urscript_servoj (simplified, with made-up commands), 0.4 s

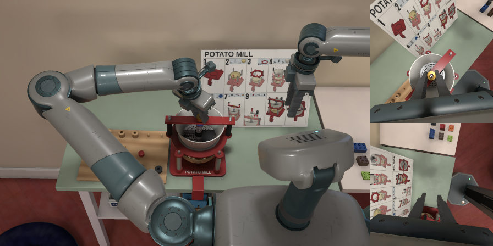R joints 128 28 -111 111 -59 78 -18, 512 -102 269, 0 0 -100, -100 -2 0, 38. L joints 113 51 -99 131 94 -73 41, 515 176 212, 27 -21 -94, -63 -78 0, 25. Torso joints 614. Base. Camera -299 214 1131, 65 1 -76, 3 -100 1
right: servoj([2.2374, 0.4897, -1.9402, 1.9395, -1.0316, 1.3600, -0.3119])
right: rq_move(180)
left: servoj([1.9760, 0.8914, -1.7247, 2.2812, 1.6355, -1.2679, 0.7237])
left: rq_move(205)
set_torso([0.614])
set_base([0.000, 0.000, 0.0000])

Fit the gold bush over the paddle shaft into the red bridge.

right: servoj([2.2363, 0.4895, -1.9405, 1.9376, -1.0317, 1.3603, -0.3134])
left: servoj([1.9695, 0.8924, -1.7254, 2.2800, 1.6305, -1.2641, 0.7216])
left: rq_move(223)
set_base([0.000, 0.000, 0.0003])
